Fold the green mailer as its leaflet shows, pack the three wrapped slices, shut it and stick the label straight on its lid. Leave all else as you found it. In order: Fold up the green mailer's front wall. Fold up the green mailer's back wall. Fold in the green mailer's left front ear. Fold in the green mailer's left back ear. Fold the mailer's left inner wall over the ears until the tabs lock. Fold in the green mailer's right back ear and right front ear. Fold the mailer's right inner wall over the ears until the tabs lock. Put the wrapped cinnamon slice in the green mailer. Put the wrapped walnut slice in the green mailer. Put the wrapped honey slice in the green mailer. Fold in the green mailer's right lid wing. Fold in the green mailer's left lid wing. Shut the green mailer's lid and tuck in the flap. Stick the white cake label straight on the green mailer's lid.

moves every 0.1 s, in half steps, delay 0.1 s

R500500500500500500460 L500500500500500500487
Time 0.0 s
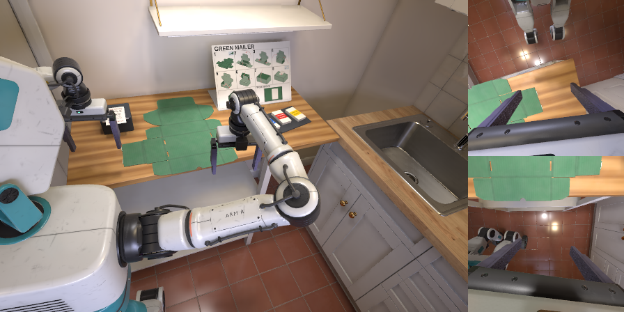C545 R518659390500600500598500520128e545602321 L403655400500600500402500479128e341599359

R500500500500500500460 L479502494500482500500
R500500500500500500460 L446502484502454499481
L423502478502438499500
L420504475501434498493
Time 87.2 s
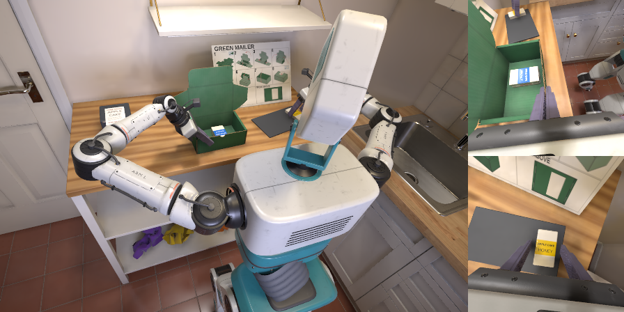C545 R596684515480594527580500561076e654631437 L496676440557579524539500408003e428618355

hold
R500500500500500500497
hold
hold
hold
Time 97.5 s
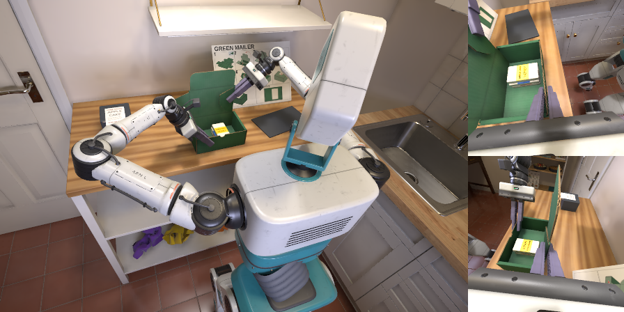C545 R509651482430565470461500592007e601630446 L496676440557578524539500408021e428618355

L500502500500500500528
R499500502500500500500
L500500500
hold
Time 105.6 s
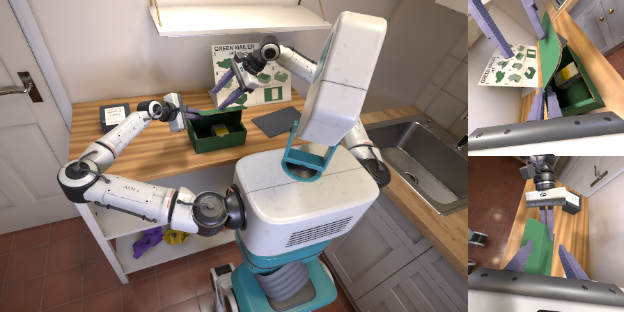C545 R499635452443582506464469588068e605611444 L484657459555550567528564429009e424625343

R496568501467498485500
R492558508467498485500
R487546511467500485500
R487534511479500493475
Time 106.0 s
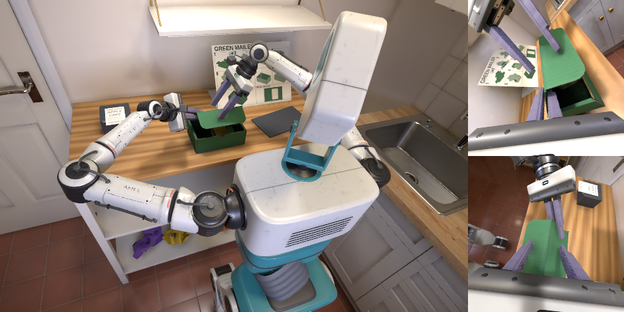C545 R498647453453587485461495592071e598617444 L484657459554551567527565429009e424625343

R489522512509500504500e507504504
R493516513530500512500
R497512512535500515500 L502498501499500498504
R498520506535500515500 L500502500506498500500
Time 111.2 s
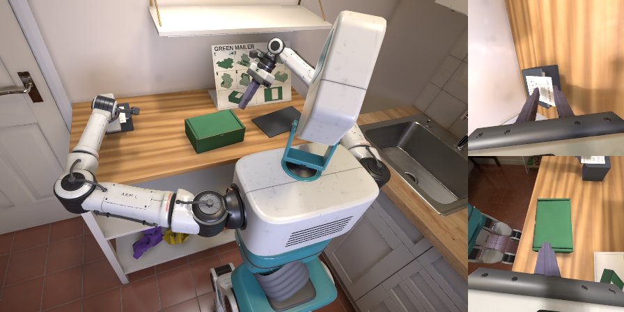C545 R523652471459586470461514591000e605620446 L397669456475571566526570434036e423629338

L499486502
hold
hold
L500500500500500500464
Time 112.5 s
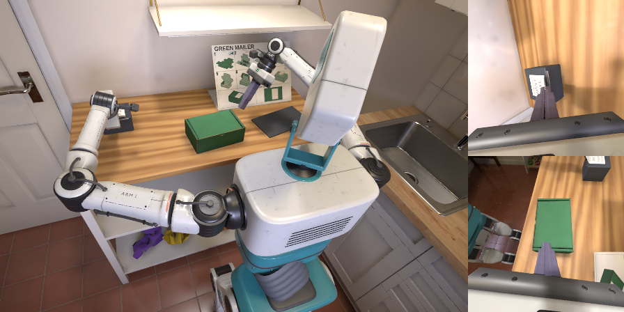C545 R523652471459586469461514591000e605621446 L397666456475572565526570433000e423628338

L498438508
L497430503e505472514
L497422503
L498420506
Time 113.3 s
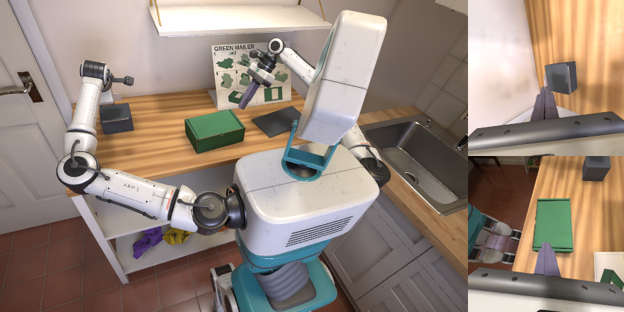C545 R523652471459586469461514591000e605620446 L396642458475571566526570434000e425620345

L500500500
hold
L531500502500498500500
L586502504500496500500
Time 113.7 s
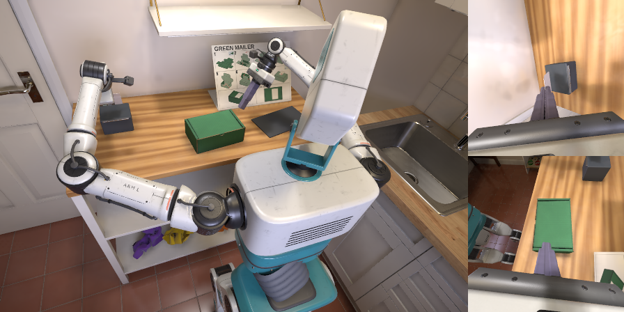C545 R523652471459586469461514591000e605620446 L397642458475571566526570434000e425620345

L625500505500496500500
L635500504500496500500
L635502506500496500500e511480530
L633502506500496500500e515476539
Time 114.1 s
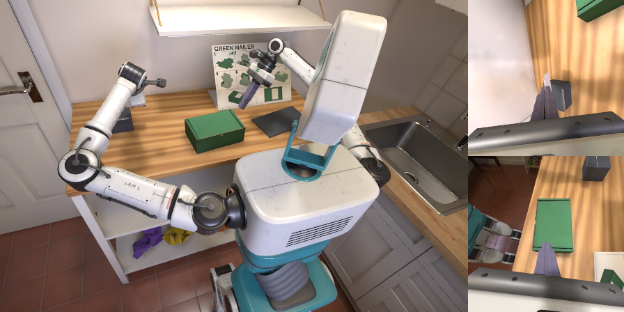C545 R523652471459586469461514591000e605620446 L424643460472571565528571435000e425619346

L633502506501496498500e522472551
L633502506499496498500
L635504506
L635502506500496500500
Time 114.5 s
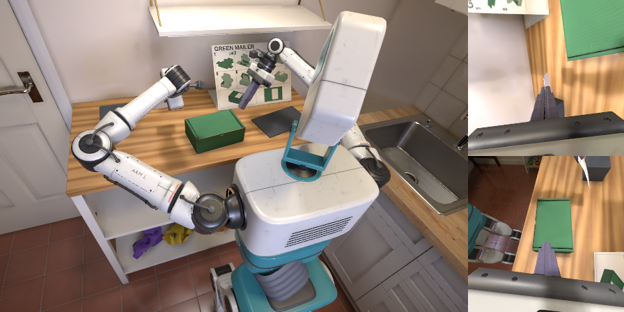C545 R523652471459586469461514591000e605621446 L454643461470571564530570436000e430613357

L633502506
L635502506501496498500
L633502506501496498500e577464578
L629502505
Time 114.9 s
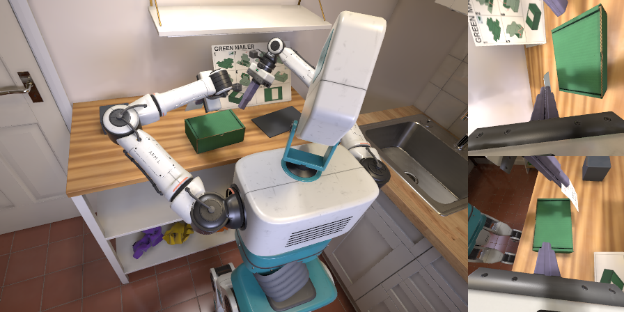C545 R523652471459586469461514591000e605621446 L484643463468571563532571437000e442607375

R481504501500498500500 L603516502498498499500
R448512501500492500500 L562536502
R436514500501492498500 L525542498
R452510500501494498500 L508530494501500498500
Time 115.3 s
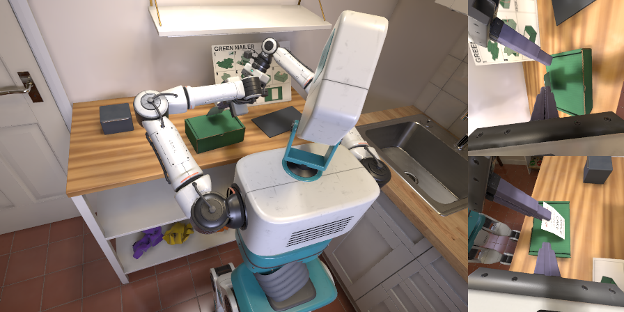C545 R516654471460586468458514590000e598620445 L503648463467571562533570437000e457603388

R473506501 L506520491
R479506503501498502500 L506516493
R474504504501496502500 L506516493
R468506502500496500500 L508514494
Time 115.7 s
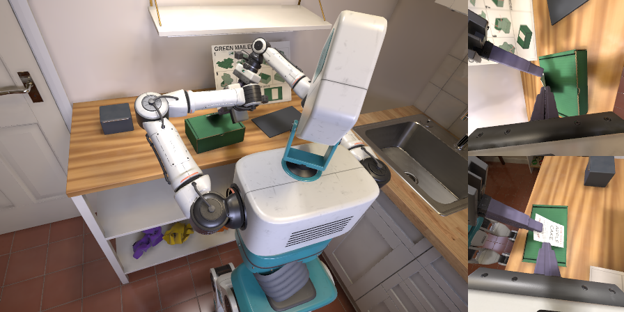C545 R510655471461586467456514588000e586618441 L503653461466571561534570437000e457605389

R472508495e402480439 L510514494
Re443490458 L512528487
R496504501502500501500 L511542480
L508544486
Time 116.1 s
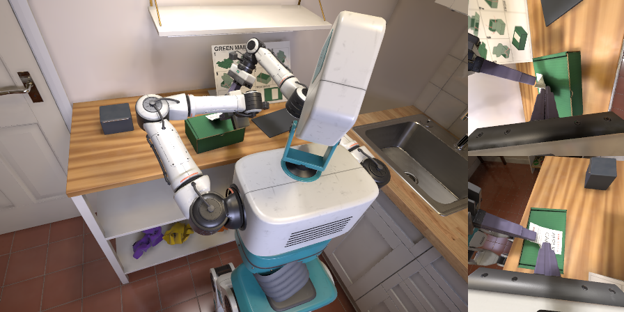C545 R506656471462586466454514588000e570615431 L505659459467571562534570437000e458607390

L502536492
L501520496
hold
hold
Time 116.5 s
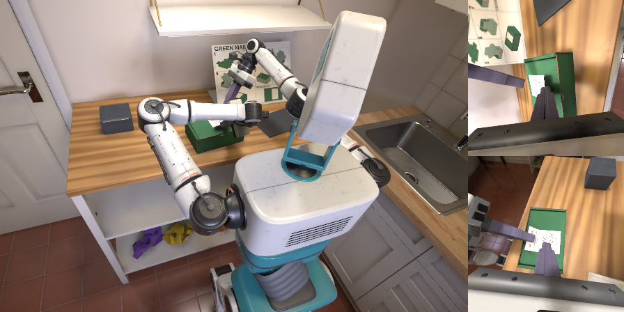C545 R506656471461586466454514588000e570615431 L506665457467571562534570437000e457610391

hold
hold
hold
L498500501
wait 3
R492508500502500501500e534510527
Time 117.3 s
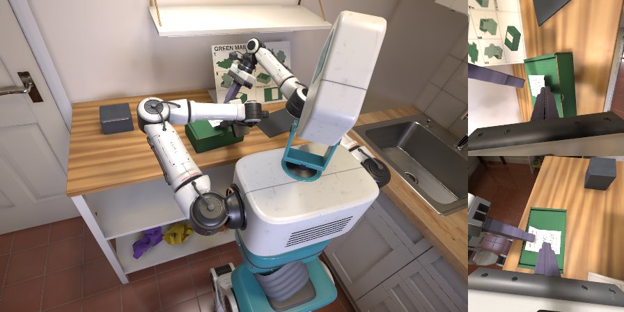C545 R506656471461586466454514588000e570615431 L506665457467571562534570437000e457610391

R485516496504500501500e561524545
R484520490504500501500
R482516491503500503500
R480520489503500503500
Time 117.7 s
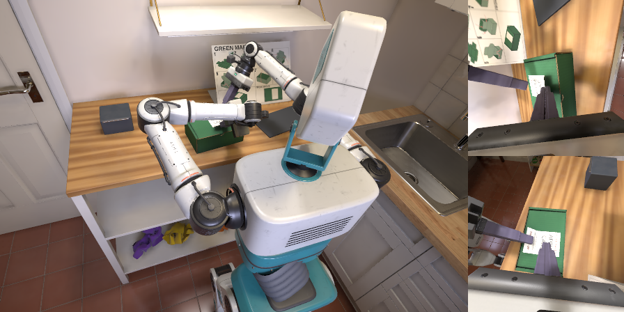C545 R503659470461586468454512588000e579619437 L506665457467571562534570437000e457610391

R476530488505500503500
R478534488505500503500
R487530493
R497522497 L500500500500500500514
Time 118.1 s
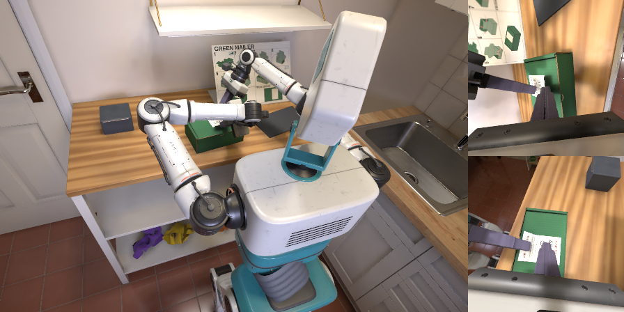C545 R499665467459587471454508588000e583623440 L506665457467571562534570437000e457610391

hold
hold
hold
hold
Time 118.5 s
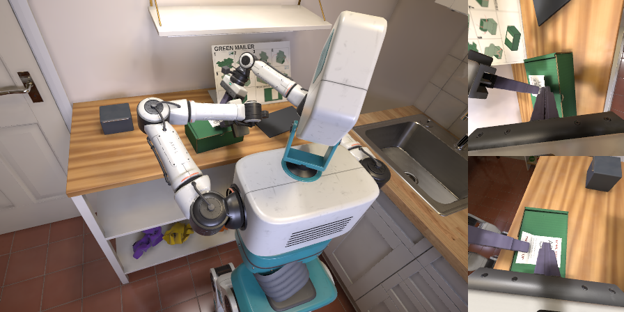C545 R498667467459586471454507588000e584625441 L506665457467571562534570437003e457610391

hold
L503496497
L507486489
L509478482
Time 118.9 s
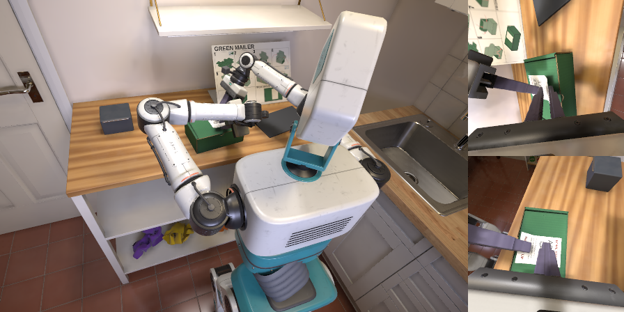C545 R498667467459586471454507588000e584625441 L506665457467571562534570437014e457610391

L510476478
R502504501501500498530 L498474475498500499513
R502492501 L467468469495500497500
R503482497502500501540 L440464460491500496522
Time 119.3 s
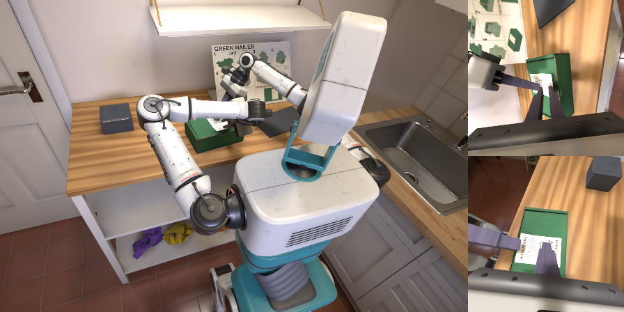C545 R498667467459586471454507588000e584625441 L508660452468571562534570437014e457607390

R503484490505500503540 L431462455489500495500
R507494487507500504540 L431462455487500495533
R510500486507500504540 L430464461487500495500e446494430
R507500487505500503530 L427466464489498495511
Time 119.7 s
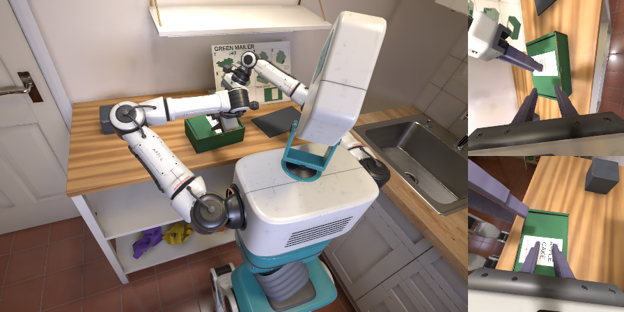C545 R499664465457587475454503589040e589625443 L493651443471577556536563432047e444606376

R504500493 L424468466491498496500
R501502498 L422470467491500496512
R498510499 L421470471491500496500
R500518500 L421470471490498497500
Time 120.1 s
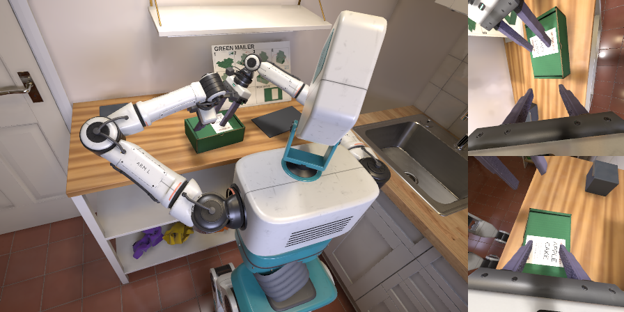C545 R500664463456587477454500589070e594626444 L477644435475582551539557427070e433607360

R500522500 L423468470490498497500
R500518500 L437474473491500496500
L464488487
hold
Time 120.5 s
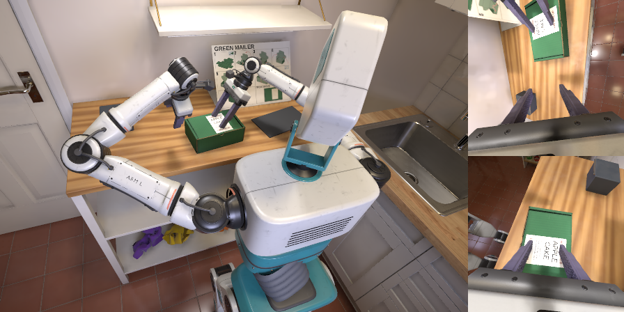C545 R500667463455586478454499589070e595627445 L461637428478587545541550424070e428610349

hold
hold
hold
hold
hold
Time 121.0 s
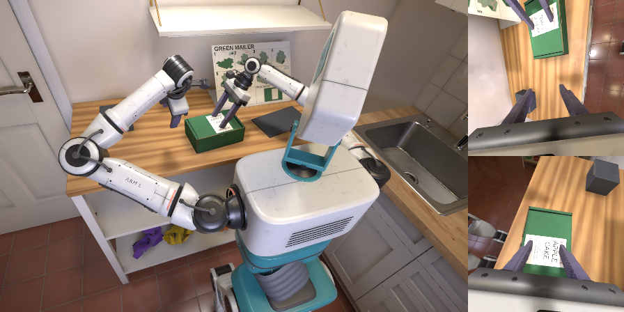C545 R500667463455586478454499589070e595628445 L459637428477587544541550423070e428610348

L499502504
hold
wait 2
R506486500e499482498
R518460503497498497507 Le501494496
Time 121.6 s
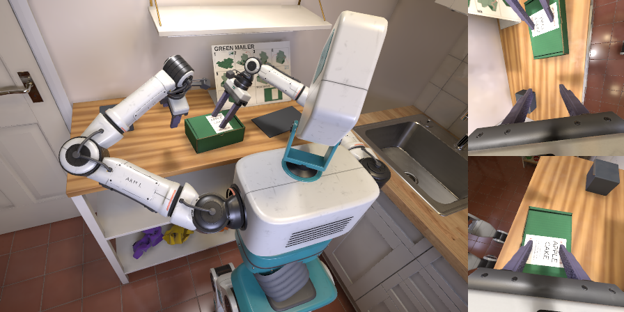C545 R500667463455586478454499589070e595628445 L459637428477587544541550423070e428610349

R545442510
R575444513500500500510
R593448516
R599452517
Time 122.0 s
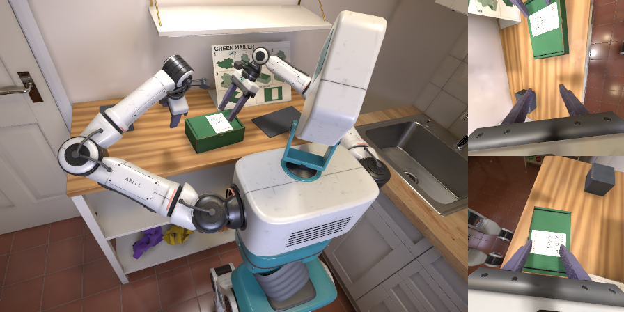C545 R510657465456587477454500589080e602622446 L459637428477587544541550423070e428610348

R599452517
R593456516e561482497
R558474509
R518492503
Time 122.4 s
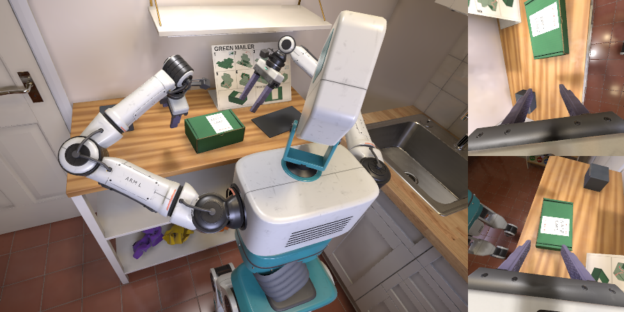C545 R531646469455587477454499589080e618619446 L459637428477587544541549423070e428610348

R498500499
hold
L500500500
hold
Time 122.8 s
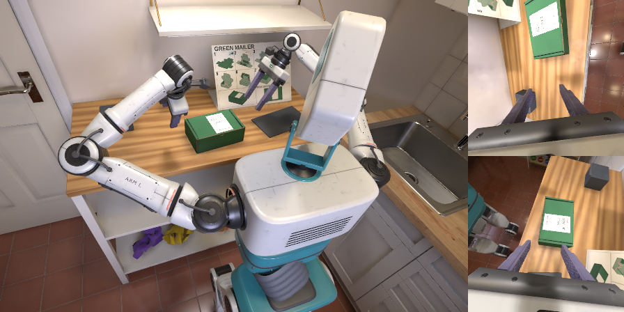C545 R533645470456587477453500588080e619618446 L459637428477587544541549423070e428610348

hold
hold
hold
hold
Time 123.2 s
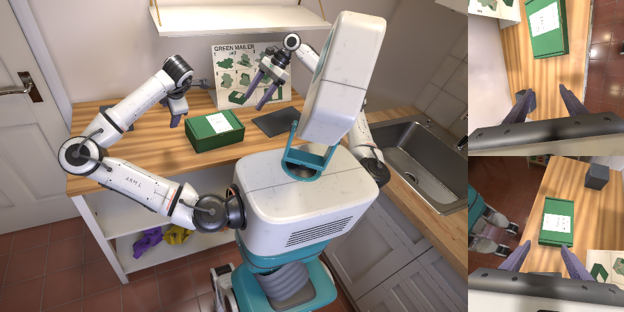C545 R533645470456587477453500589080e619618446 L459637428477587544541550423070e428610348

hold
hold
hold
hold
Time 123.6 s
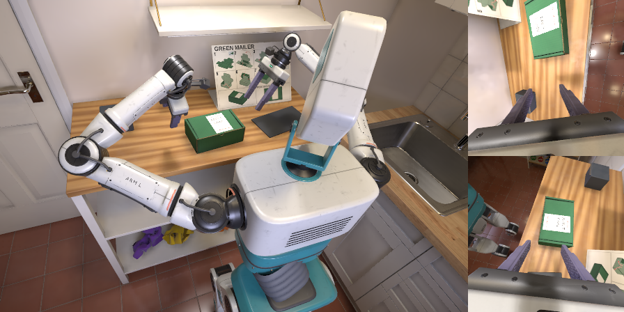C545 R533645470456587477453500589080e619618446 L459637428477587544541550423070e428610348

done
